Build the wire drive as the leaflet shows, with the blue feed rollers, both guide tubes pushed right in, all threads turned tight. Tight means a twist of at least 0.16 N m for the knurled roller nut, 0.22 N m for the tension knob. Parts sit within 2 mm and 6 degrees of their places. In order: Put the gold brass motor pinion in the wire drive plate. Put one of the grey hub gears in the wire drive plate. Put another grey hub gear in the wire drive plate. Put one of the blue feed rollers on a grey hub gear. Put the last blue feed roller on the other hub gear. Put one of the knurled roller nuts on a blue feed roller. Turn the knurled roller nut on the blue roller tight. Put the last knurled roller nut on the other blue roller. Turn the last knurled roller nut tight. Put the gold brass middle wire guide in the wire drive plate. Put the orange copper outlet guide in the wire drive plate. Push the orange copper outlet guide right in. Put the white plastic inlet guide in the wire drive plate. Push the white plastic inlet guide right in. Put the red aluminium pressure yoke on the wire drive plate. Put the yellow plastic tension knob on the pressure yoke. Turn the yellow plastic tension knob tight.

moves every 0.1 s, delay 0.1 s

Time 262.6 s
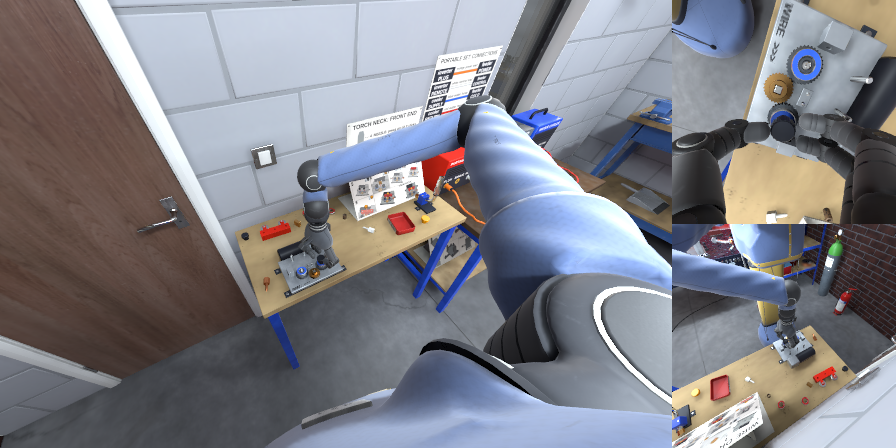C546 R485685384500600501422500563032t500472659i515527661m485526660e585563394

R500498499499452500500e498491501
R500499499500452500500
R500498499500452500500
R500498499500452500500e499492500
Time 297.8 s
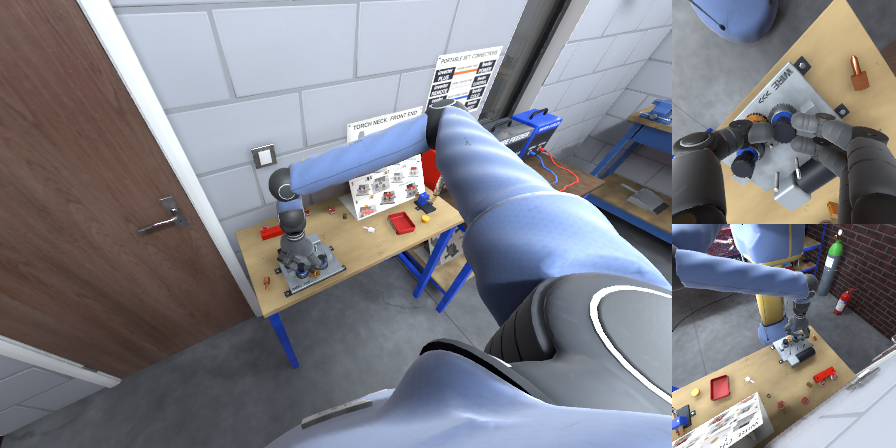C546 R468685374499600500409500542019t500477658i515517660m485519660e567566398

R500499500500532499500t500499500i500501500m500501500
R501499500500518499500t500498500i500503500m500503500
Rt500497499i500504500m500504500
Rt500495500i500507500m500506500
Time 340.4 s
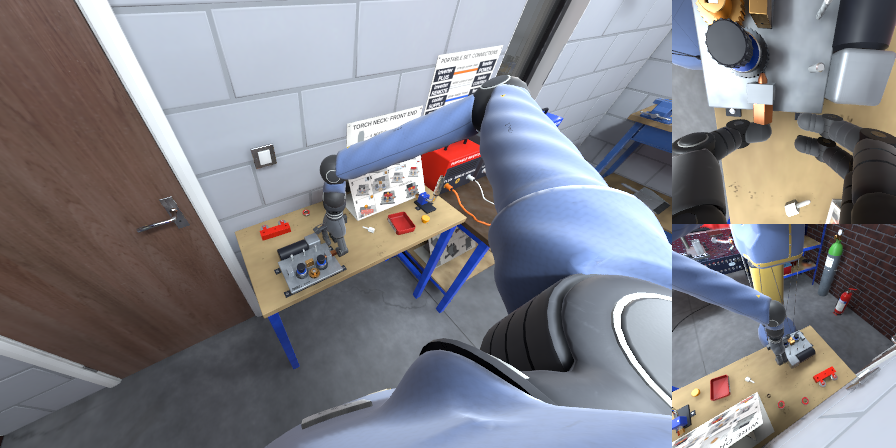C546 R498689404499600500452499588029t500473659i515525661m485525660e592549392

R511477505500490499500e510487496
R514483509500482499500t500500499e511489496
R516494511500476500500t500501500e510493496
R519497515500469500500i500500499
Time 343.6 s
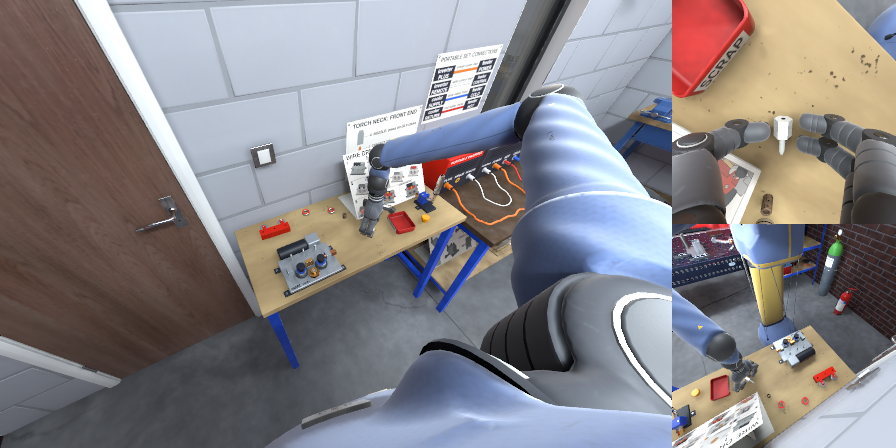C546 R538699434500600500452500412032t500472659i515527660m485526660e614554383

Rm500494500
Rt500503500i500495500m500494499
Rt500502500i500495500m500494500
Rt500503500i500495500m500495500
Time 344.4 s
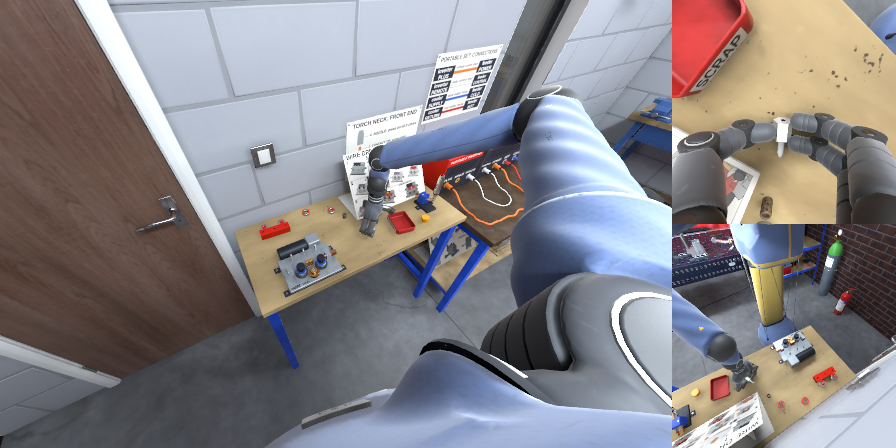C546 R537700434500600500452500412015t500479659i515516661m485516661e614554383

Rt500508495i500494496m500492496
Rt500514492i500491494m500488494
Rt500515492i500489494
Rt500516492i500488494m500487494
hold
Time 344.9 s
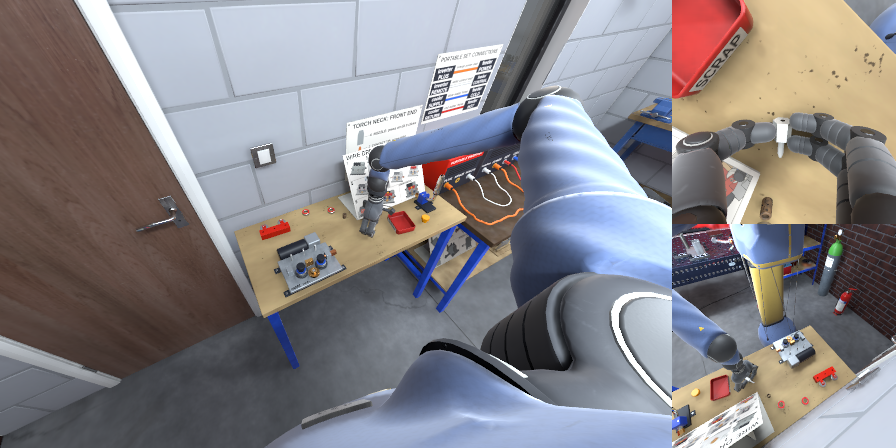C546 R537700434500600500452500412014t500479659i515516660m485515660e614555383

Ri500488493m500486493
Rt500515491
R500497498
R500490498
R498482498500501500500
R493477496500504500500e500491500
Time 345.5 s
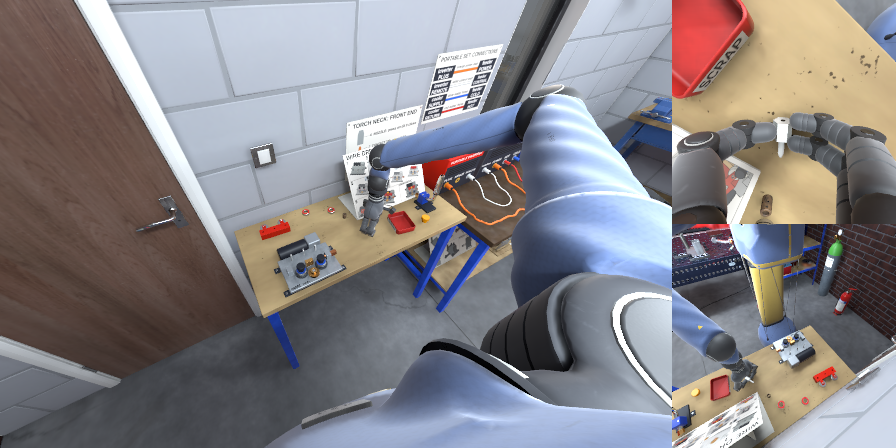C546 R538698434500600500452500412014t500480659i515516660m485516661e615554382

R488476491500507500500e498489501
R479478485500512499500e495495503
R471482480500518499500e490498506
R463486474500523500500
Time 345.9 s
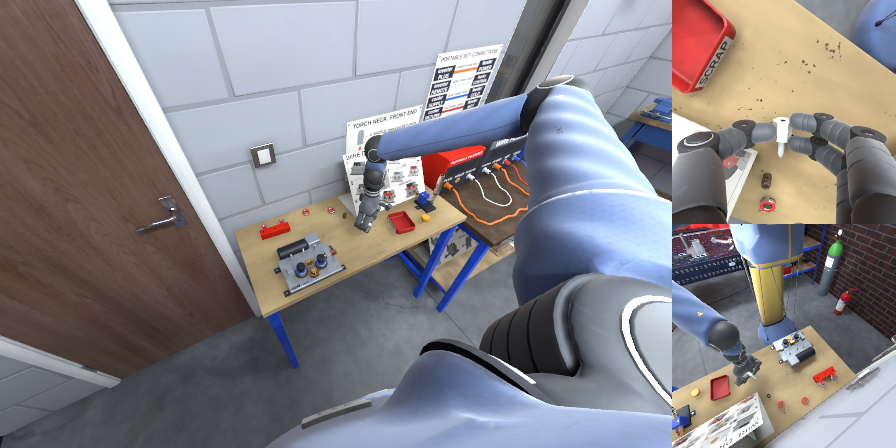C546 R529688429500600501437501423014t500480659i515516660m485516661e614550383

R457487471500526500500
R456491469500527500500
R454491469500528500500e474504512
R455492468499529500500e472503513
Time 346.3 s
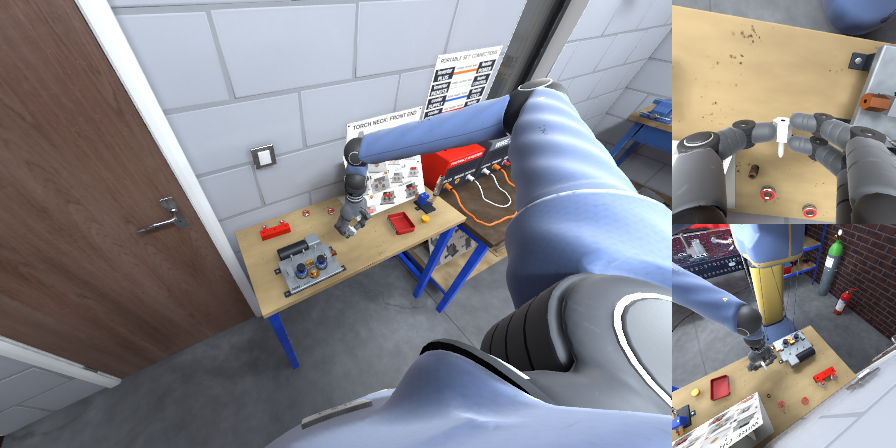C546 R511685416500600501412501453014t500480659i515516660m485516661e605552388

R454491469500528501500
R455492469500528501500
R455493468500529500500e465506512
R455493468499529500500e462505512
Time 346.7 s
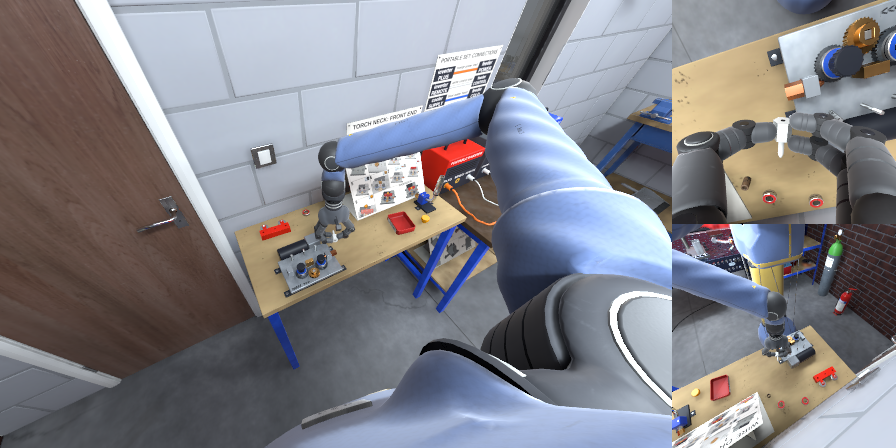C546 R494682405500600501401500489014t500480659i515516660m485516661e595553391

R454493468500528501500e462506511
R454493468500528501500e462508509
R455493468500528501500e460509508
R455494469499529501500e455498508
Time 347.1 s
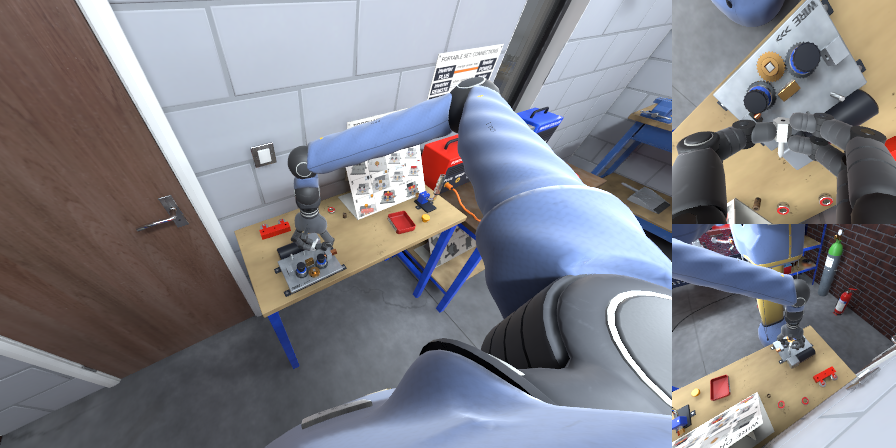C546 R475679391500600501405499530014t500480659i515516660m485516661e578554396

R455497468499529501500e451493507
R455499467500528500500
R458504467500528500500e454513502
R463509470500526501500e459517500
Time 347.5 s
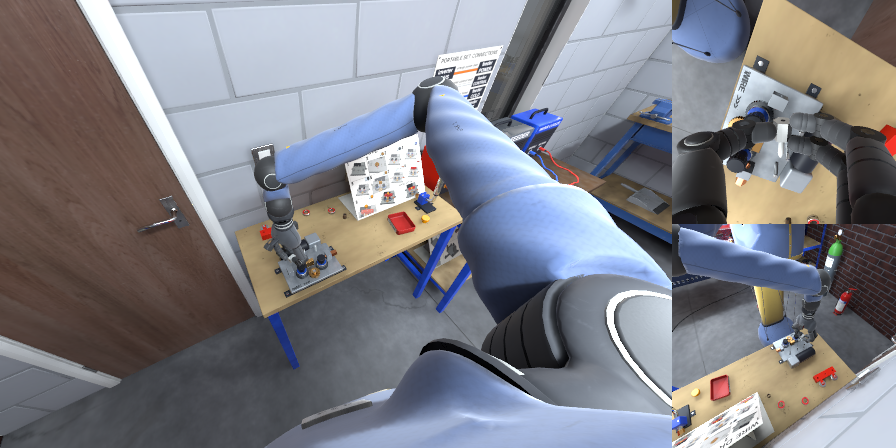C546 R457680378500600501426499567014t500480659i515516660m485516661e557554399

R468514474500522501500e466518499
R477519480500516501500
R485520487500511501500
R493518492500506501500
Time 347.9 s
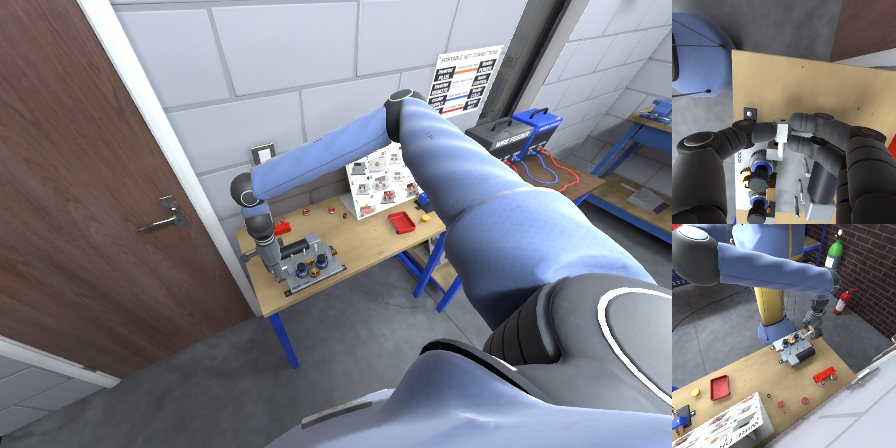C546 R444687368500600501450499586014t500480659i515516660m485516661e540563398

R497512497
R499506498
R500501498500500500500
hold
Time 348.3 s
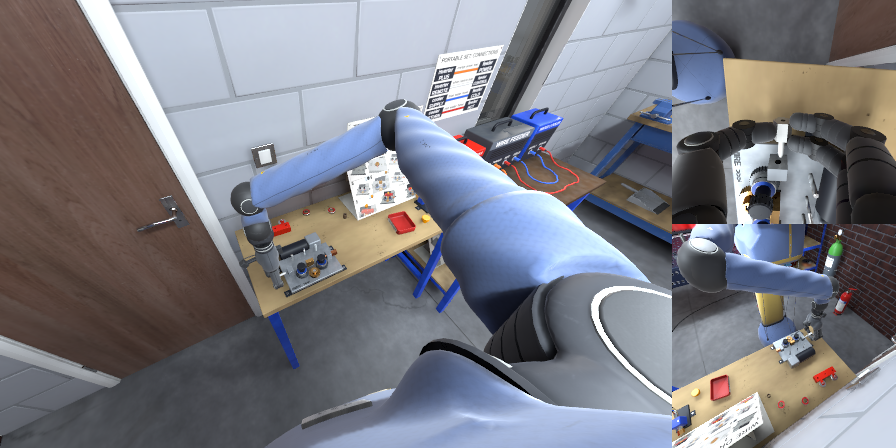C546 R443691367499600501452499587014t500480659i515516660m485516661e540566398

R499498499501500500500
hold
R500499499
Rt500515492i500487492
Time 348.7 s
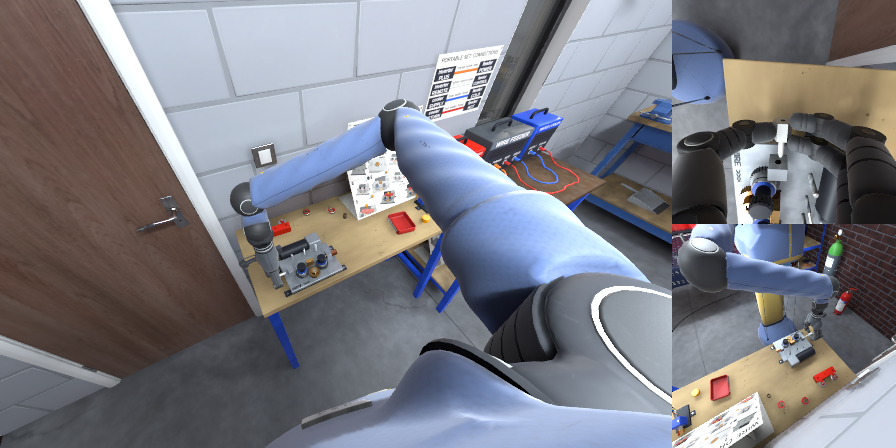C546 R443691367499600501452499588014t500480659i515516660m485516661e539566398

hold
hold
hold
hold
R502499498500501499500
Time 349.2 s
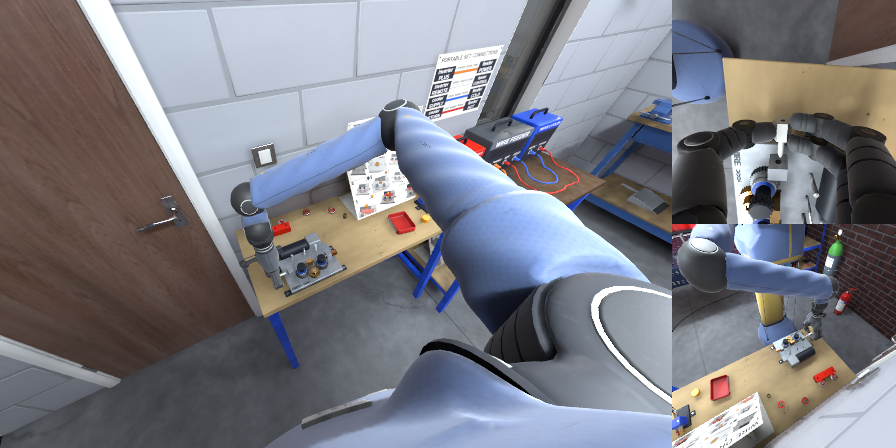C546 R444691367499600501452498588013t500480659i515516660m485515661e539566398

R505499498499501499500
R506499500499501499500
R505499501
R505499502
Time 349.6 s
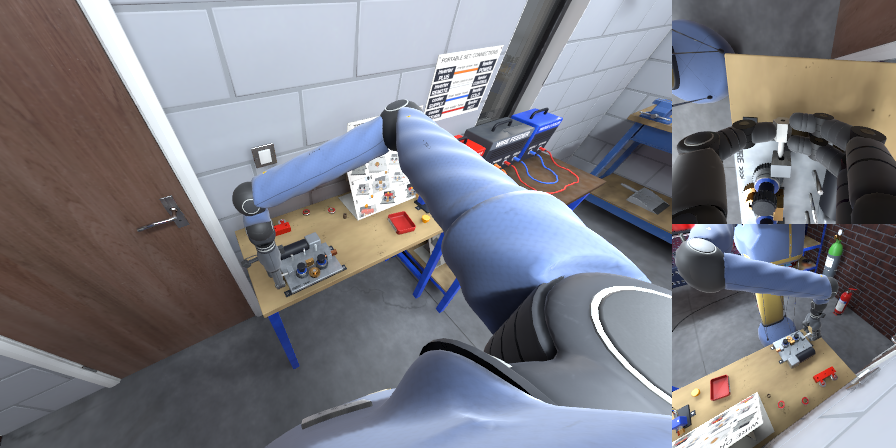C546 R446691367500600500453500588013t500480659i515516660m485515661e541566398

R506499502
R506499502
R507500502
R506500501
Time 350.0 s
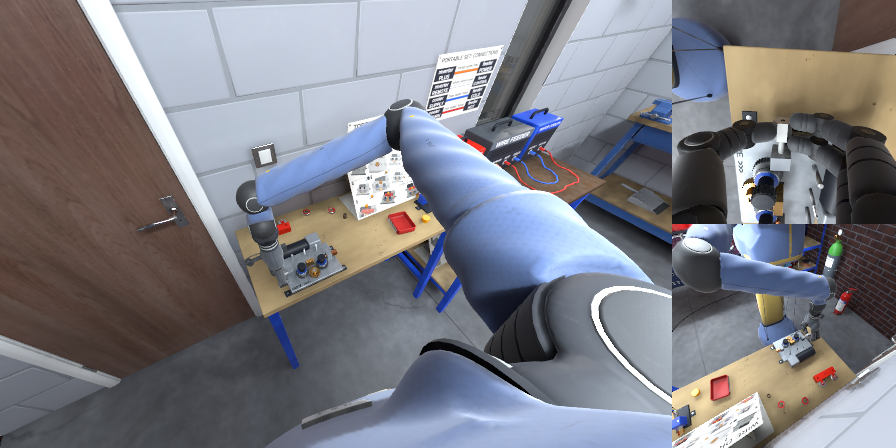C546 R448691369500600500453500588013t500480659i515516660m485516660e544566398

R504500500
R502500499
hold
hold
Rt500508496i500493496m500493497
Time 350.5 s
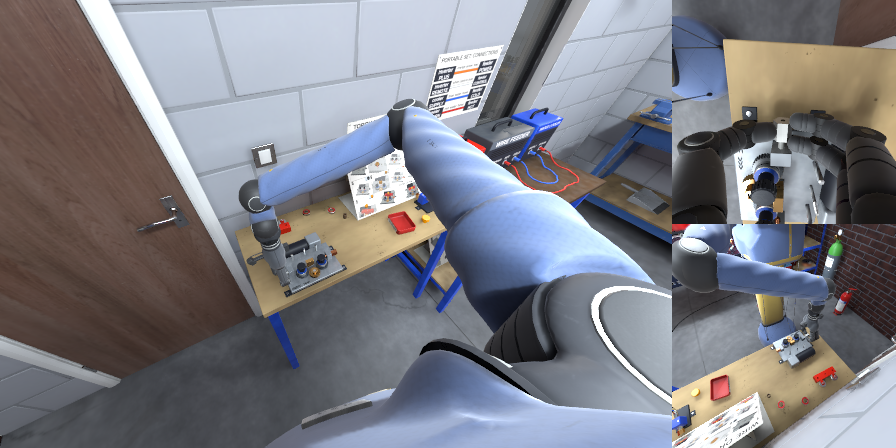C546 R449691370501600500453500588013t500480659i515516660m485516661e545566398

Rt500501500i500499500m500499500
Rt500498500i500502500m500501500
Rt500497500i500503500m500503500
Rt500496500i500504500m500504500
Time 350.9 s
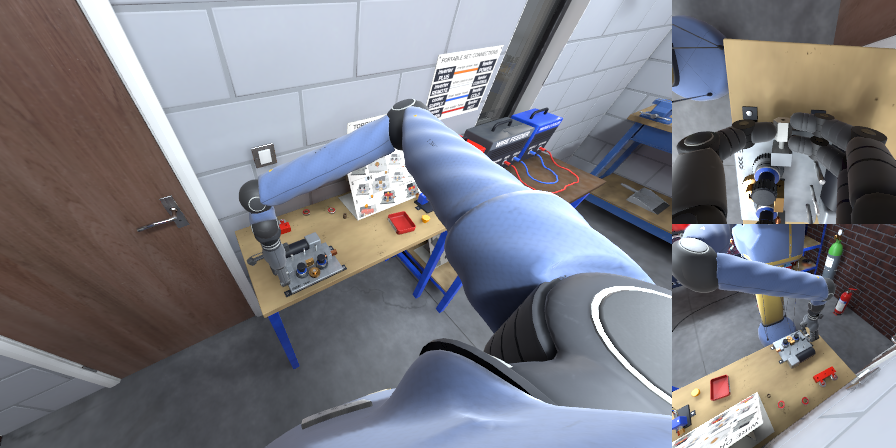C546 R449691369501600500453500588015t500479659i515517661m485517661e545566398

Rt500493500i500508500m500509500
Rt500496500
Ri500504499m500505499
Rm500501499
